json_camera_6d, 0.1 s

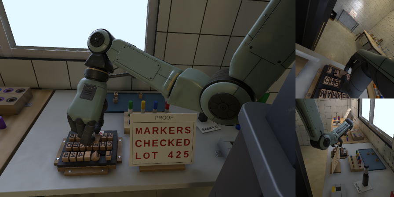R -157 112 513, -15 83 54, -18 52 -84, 7, tips 23 38 128, 24 73 131, 8 54 76, -13 51 68. Base. Camera 470, 8 -84 -54
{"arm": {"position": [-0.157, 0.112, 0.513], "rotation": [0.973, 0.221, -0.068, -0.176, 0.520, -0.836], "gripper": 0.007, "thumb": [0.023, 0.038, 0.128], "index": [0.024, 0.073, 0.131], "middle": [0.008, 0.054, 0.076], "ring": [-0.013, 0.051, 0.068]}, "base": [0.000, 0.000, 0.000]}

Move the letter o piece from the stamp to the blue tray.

{"arm": {"position": [-0.180, 0.086, 0.537], "rotation": [0.857, 0.451, -0.250, -0.460, 0.449, -0.766], "gripper": 0.000, "thumb": [0.022, 0.045, 0.125], "index": [0.025, 0.067, 0.128], "middle": [0.008, 0.054, 0.076], "ring": [-0.013, 0.051, 0.068]}, "base": [0.000, 0.000, 0.000]}
